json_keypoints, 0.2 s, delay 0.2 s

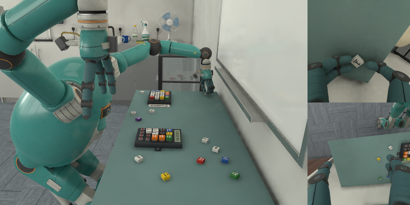R 312 -540 317, 0 0 -100, 0 100 0, 126, tips 0 -75 146, 12 74 147, -12 74 147. L 631 480 10, 10 1 -100, -38 93 -3, 29, tips 0 24 129, 12 -22 131, -12 -22 131. Base. Camera 494 -1075 512, -11 93 -35, 99 12 0
{"right": {"points": [311.8, -540.2, 436.8, 311.7, -612.7, 316.5, 311.7, -466.6, 317.1], "thumb": [0.0, -74.9, 145.6], "index": [11.5, 73.7, 146.7], "middle": [-11.5, 73.7, 146.7]}, "left": {"points": [619.4, 479.0, 129.0, 621.7, 502.6, 8.8, 640.3, 456.9, 10.4], "thumb": [0.0, 24.1, 129.4], "index": [11.5, -22.3, 130.8], "middle": [-11.5, -22.4, 130.5]}, "base": [0.0, 0.0, 0.000]}

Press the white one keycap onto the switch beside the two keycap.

{"right": {"points": [311.6, -540.3, 436.8, 311.5, -612.8, 316.6, 311.6, -466.7, 317.1], "index": [11.5, 73.6, 146.8], "middle": [-11.5, 73.6, 146.8]}, "left": {"points": [619.1, 479.0, 126.3, 623.8, 497.3, 6.3, 638.0, 462.2, 7.5], "thumb": [0.0, 19.6, 129.5], "index": [11.5, -14.3, 130.8], "middle": [-11.5, -14.3, 130.5]}, "base": [0.0, 0.1, 0.000]}
